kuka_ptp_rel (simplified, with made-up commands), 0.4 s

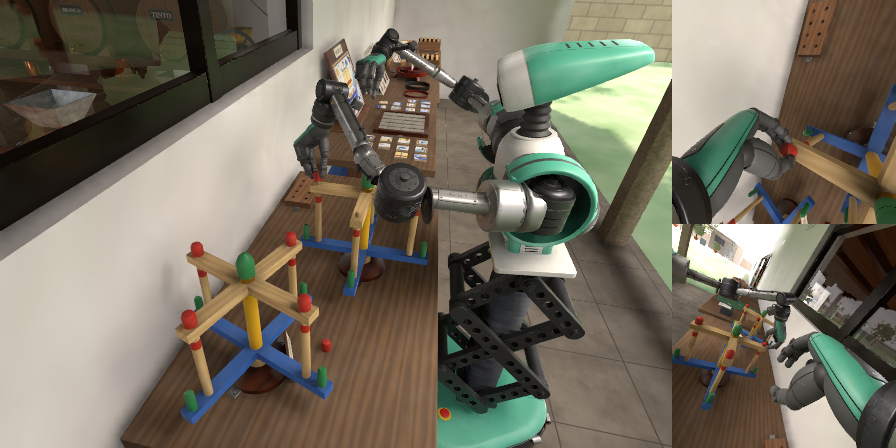R joints 105 71 -69 83 145 -82 -45, 473 -271 433, 3 48 -88, 31 83 46, 38, tips 15 20 124, 24 74 125, 6 73 125, -10 40 66, -22 39 60. L joints 98 16 -67 73 68 -102 13, 561 49 293, -20 37 -91, -78 50 38, 16, tips 16 -32 124, 23 -63 125, 6 -64 126, -10 -40 59, -21 -40 53. Torso joints 251. Base. Camera 317 978 774, 17 -81 -56, -98 -22 2

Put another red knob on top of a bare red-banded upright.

R: PTP_REL {A1 -0.04, A2 0.03, A3 0.00, A4 -0.09, A5 0.05, A6 -0.07, A7 -0.09}
R: GRIP(37.8)
L: PTP_REL {A1 -4.57, A2 7.63, A3 4.58, A4 11.05, A5 -0.28, A6 6.79, A7 4.21}
L: GRIP(1.5)
L: SET_ring({ring_x -0.8, ring_y -1.6, ring_z -1.8})
L: SET_little({little_x -0.3, little_y -1.1, little_z -1.7})
